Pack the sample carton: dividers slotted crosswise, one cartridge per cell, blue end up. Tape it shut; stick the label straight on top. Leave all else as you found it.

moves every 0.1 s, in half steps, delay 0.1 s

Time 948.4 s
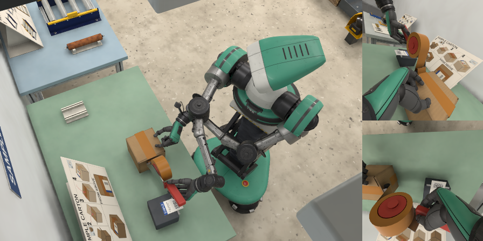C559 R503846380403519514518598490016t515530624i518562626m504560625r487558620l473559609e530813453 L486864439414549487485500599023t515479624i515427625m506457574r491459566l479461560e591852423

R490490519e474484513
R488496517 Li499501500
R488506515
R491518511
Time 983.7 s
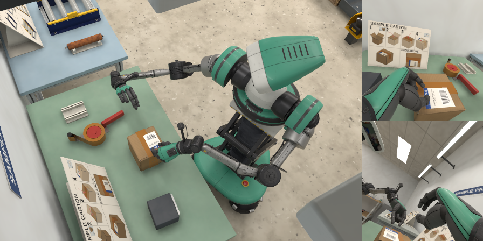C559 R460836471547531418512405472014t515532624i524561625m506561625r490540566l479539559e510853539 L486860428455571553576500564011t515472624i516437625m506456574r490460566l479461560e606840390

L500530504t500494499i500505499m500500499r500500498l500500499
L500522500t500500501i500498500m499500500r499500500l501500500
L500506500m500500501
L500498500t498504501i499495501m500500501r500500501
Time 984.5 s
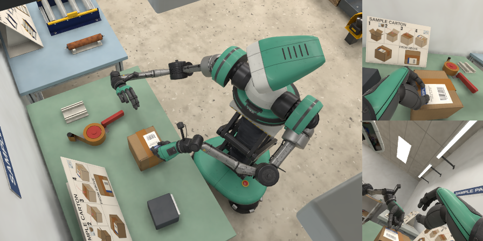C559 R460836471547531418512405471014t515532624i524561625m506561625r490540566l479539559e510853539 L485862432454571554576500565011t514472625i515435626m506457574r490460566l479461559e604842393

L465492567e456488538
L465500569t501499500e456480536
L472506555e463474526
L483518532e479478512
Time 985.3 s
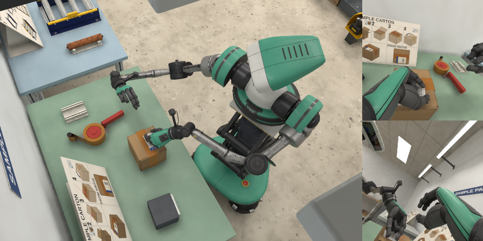C559 R460836471547531418512405471014t515532624i524561625m506561625r490540566l479539559e510853539 L477864447454571554576500565010t516471624i515436626m506457574r490460566l479461559e594835400

L502494498e499480492
L505474494e499464486
L509454487e502450478
L519444470e516454465
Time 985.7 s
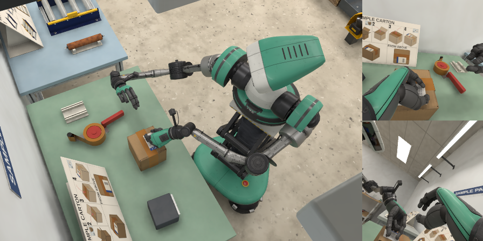C559 R460836471547531418512405471014t515532624i524561625m506561625r490540566l479539559e510853539 L477862447454571554576500565009t515470624i515436626m506457574r490460566l479461559e594831398

L529444451e531464457
L535444435e541470452
L535446437e541472456
L522464460
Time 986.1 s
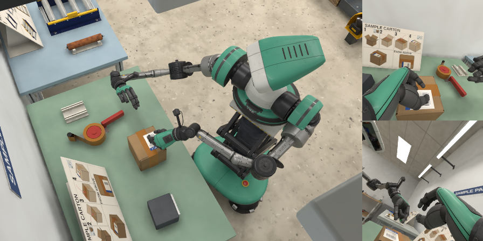C559 R460836471547531418512405472014t515532624i524561625m506561625r490540566l479539559e510853539 L482851438454571553576500566009t515471624i515436626m506457574r490460566l479461559e599823390

L510486485
hold
hold
L500500500
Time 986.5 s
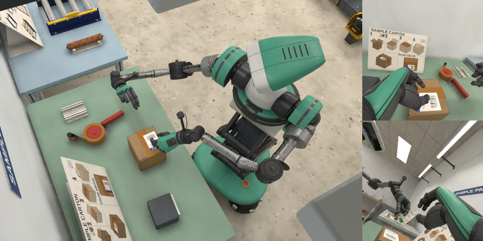C559 R460836471547531418512405472014t515532624i524561625m506561625r490540566l479539559e510853539 L485846433454571554576500565009t515471624i515436626m506457574r490460566l479461559e602821386

R493492513t500494500i500506500m500506500 L512492485t500505500i500495500
R478478538t500488500i500512500m500512500 L534474461t500511500i500489500
R475472544t500484500i500516500m500516500 L550460441t500515500i500485500
R487482525t500483500i500517501m500517501 L559456434t500517500i500484500e565478457
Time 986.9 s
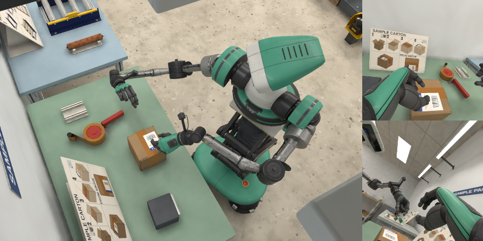C559 R457834476547531417512405472030t515524625i524569625m506570625r490540566l479539559e508849540 L489843428454571554576500565021t515478625i515428626m506457574r490460566l479461559e608820381

Rt500487500i500513500m500513500 L559456434498502500500e566476461
L557456434e566476467
R500500500 L557458436t500502500e565480471
Ri500501500 L557456436e565482475
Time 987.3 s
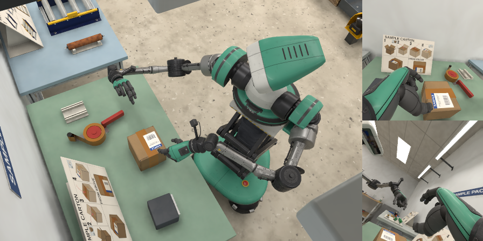C559 R456832477547531418512405471060t515510625i524584625m506585625r490540566l479539559e507849540 L499836416454571553576500565041t515492625i515415626m506457574r490460566l479461559e618816376

L545466450e552488481
L523480472
hold
hold
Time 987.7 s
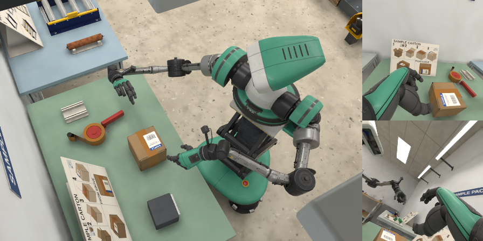C559 R456832477547531418512405471062t515508625i524585625m506586625r490540566l479539559e507849540 L508829406454571553576500565041t515492625i515415626m506457574r490460566l479461559e628813372

hold
hold
hold
hold
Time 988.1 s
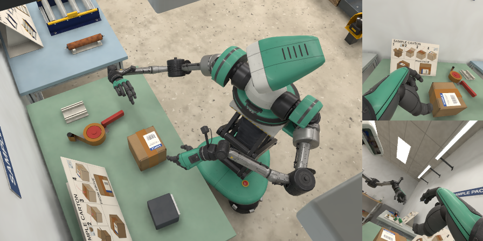C559 R456832477547531418512405471062t515508625i524585625m506586625r490540566l479539559e507849540 L508829406454571553576500565041t515492625i515415626m506457574r490460566l479461559e628813372

hold
hold
hold
hold
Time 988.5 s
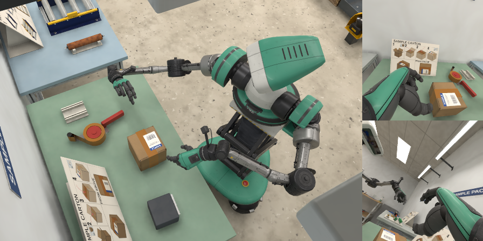C559 R456832477547531418512405471062t515508625i524585625m506586625r490540566l479539559e507849540 L508829406454571553576500565041t515492625i515415626m506457574r490460566l479461559e628813372

hold
hold
hold
hold
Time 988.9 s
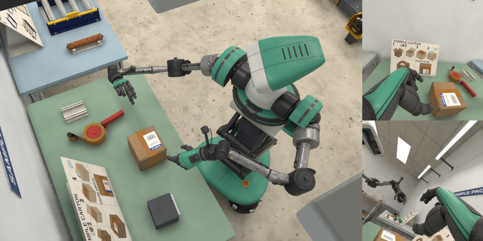C559 R456832477547531418512405471062t515508625i524585625m506586625r490540566l479539559e507849540 L508829406454571553576500565041t515492625i515415626m506457574r490460566l479461559e628813372

done
